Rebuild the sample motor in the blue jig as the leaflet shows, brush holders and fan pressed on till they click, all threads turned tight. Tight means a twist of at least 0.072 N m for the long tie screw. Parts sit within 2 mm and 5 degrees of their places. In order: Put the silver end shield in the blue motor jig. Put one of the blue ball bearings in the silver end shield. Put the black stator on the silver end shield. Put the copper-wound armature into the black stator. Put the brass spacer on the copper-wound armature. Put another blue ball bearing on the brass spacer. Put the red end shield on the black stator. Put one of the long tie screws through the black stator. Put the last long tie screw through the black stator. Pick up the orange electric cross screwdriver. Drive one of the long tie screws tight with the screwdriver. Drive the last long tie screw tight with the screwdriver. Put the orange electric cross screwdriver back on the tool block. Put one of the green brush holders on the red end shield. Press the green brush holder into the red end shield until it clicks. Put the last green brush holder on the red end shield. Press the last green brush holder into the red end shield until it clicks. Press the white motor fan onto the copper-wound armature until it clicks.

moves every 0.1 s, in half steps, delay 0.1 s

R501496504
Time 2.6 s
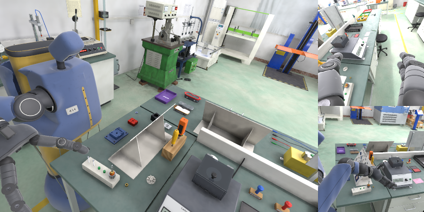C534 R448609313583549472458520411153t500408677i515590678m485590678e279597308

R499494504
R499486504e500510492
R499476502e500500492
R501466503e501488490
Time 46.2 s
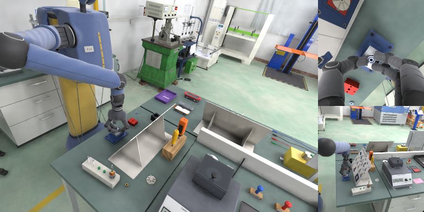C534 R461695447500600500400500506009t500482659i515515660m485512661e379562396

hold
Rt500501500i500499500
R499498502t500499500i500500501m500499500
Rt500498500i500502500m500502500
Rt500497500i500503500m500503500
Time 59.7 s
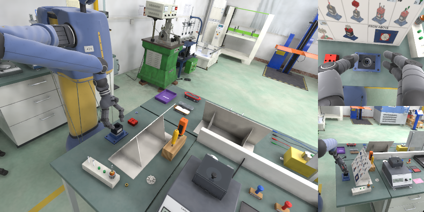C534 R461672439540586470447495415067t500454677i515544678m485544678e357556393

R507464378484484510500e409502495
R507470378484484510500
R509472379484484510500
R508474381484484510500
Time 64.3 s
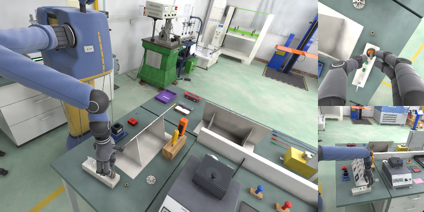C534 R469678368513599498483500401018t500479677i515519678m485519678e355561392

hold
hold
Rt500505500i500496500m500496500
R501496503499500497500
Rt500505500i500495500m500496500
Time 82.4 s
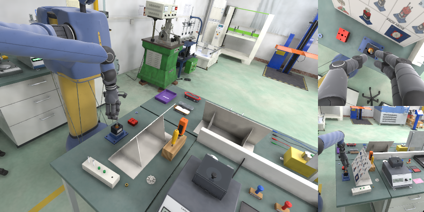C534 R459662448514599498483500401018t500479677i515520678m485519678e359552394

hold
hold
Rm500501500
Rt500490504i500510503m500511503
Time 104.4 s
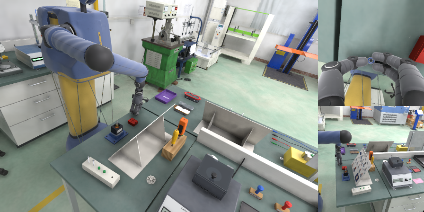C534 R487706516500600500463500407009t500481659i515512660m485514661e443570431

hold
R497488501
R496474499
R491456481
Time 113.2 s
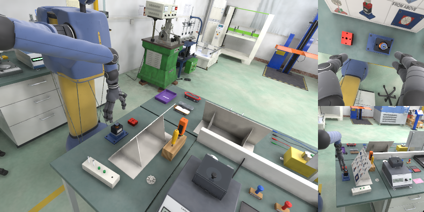C534 R457670467518598494456503410123t500425677i515571678m485570678e378547399

R554544596494514467500t500507500i500489500m500488500
R573552573494512465500t500507500i500489500m500488500
R567558546497510470500t500508500i500488500m500488500e586568521
R549556526497508476500t500509500i500488500m500488500
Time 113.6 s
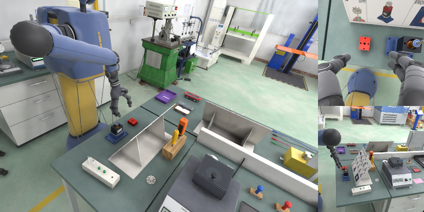C534 R470680485539591487449510414101t500433677i515557678m485556678e403556405

R524534510498504485500t500509500i500488500m500488500
R507512504t500509500i500488500m500488500
R499500502499500497500t500509500i500495500m500495500
Rt500509500i500495500m500495500
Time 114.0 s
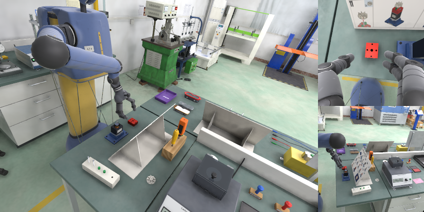C534 R474686486546588485448513416076t500444677i515543678m485542678e407562406

Rt500511500i500497500
Rt500511500m500498500
Rt500502499i500496499m500497499
R497498501t500503500i500499500m500499500
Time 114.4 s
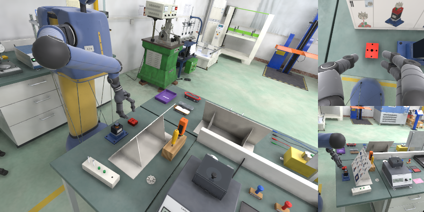C534 R475686486546587485448513416060t500457677i515540678m485539678e408562406

Rt500502500i500498500m500498500
R499498502t500506500i500498500m500498500
Rt500501500i500499500m500501500
Rt500501500i500501500
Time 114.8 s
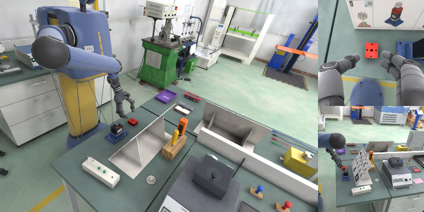C534 R474686486546587485448513416055t500460677i515537678m485537678e407562406

hold
R506498500502500507500
R516502495507500519500i500501500
R529508488511500533500
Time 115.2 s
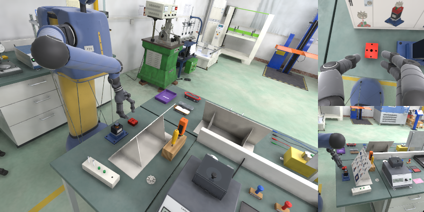C534 R476687485541590487447512416056t500460677i515538678m485539678e407561406

R538514487513500544500
R538520487516500549500
R532528491518500550500e543510522
R519538493513500540500e544522520
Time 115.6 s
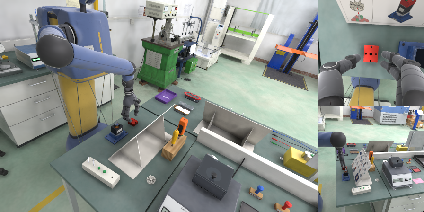C534 R482692483509600497444503417056t500460677i515538678m485539678e413561409

R507548498506500521500e533532515
R499542502
R497520503
hold
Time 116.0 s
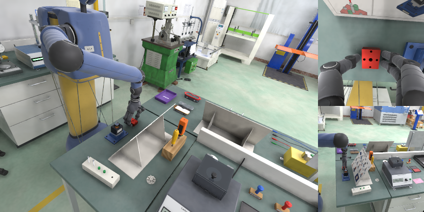C534 R483700482499600500444500417056t500460677i515538678m485539678e418566411

hold
hold
hold
R502498501t500504500i500496500m500496500
R504498501t500505500i500495500m500495500
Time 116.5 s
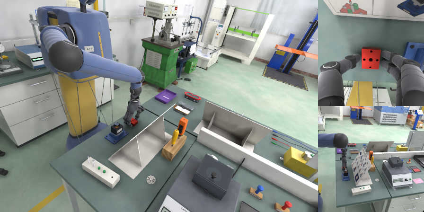C534 R483700482500600500444500417056t500460677i515538678m485539678e418566411

Rt500505500i500495500
Rt500505500i500495500m500495500
Rt500505500i500495500m500495500
Rt500501500i500499500m500499500
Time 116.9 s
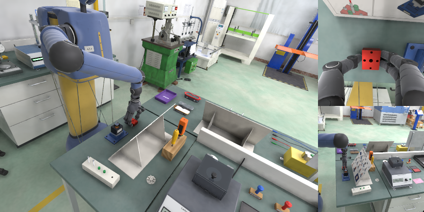C534 R483701482500600500444500417044t500466676i515532678m485533678e418566412

Rt500509497i500493498m500494498
Rt500519494i500486496m500487496
Rt500525491i500481494m500481494
Rm500482495
Rt500524492i500481495m500481495
hold
R499494502
hold
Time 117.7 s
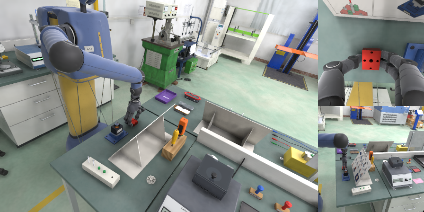C534 R483701482500600500444500417042t500468676i515532678m485532678e418566412

hold
hold
R499482504
R499468502500502500500
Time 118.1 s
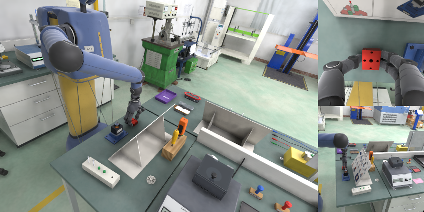C534 R483699482500600500444500417042t500468676i515532678m485532678e418565411

R497460497500516500500
R490458491500534500500
R486452479500548500500
R480450469500558500500e452476479
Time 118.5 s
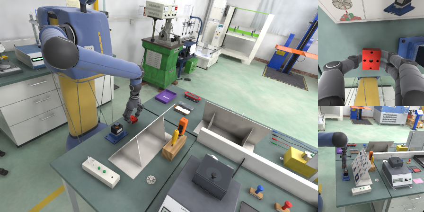C534 R482692480500600500432501427042t500468676i515532678m485532678e414563410

R477450466499562502500e450478478
R475450465499562502500e448486478
R476452463497562501500e448490478
R477454461499562502500e447478481
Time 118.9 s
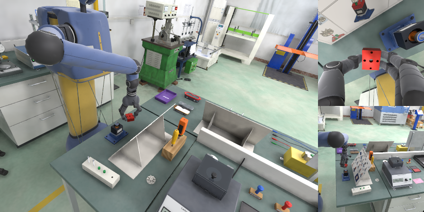C534 R477681471501600500405501470042t500468676i515532678m485532678e401557404

R476454463499562502500e450452491
R475452461499562502500e448450492
R472452462499562502500e447468490
R475454461500562500500e440486483
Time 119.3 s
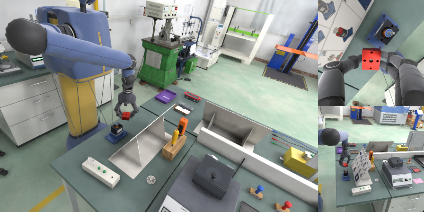C534 R471672463500600500401500515042t500468676i515532678m485532678e390548402

R476458463498558499500e445482487
R477462466497552501500e456460499
R483468474499542502500e466462502
R488474484499530502500e475482499
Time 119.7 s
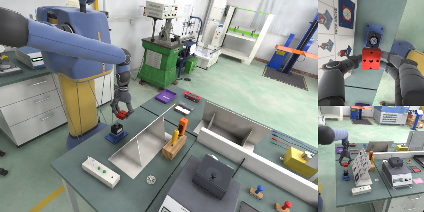C534 R467664455501600500414500551042t500468676i515532678m485532678e380542401

R492486491499516502500e486496498
hold
hold
hold
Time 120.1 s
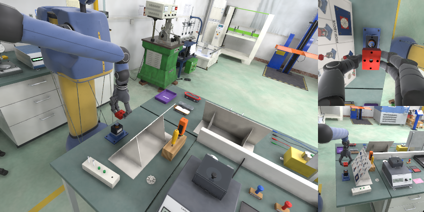C534 R466663453500600500418500557042t500468676i515532678m485532678e379541401

R487498488
R475504471
R474518469502500501500
R481532479
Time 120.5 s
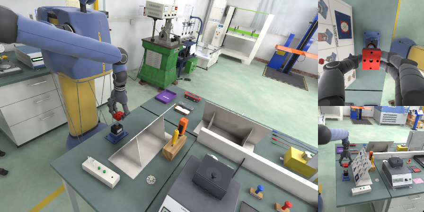C534 R463664449500600500418500557042t500468676i515532678m485532678e375542400

R492540493
R499538502
R501526503503500497500
R497514501508500496500
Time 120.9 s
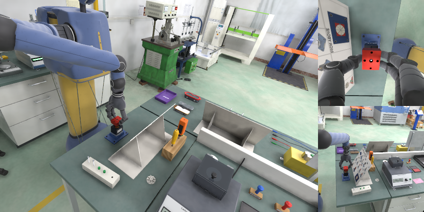C534 R461673447500600502418499557042t500468676i515532678m485532678e373549397

R499506497510500503500e493510496
R504504501508500515500
R508502507493500517500
R505500510480498510500
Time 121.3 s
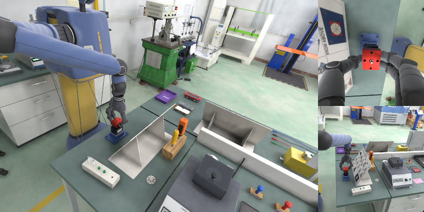C534 R462675447493600505418491557042t500468676i515532678m485532678e378548398

R497498510477498495500
R491498508481500481500
R489498503495500475500
R492498500511500478500
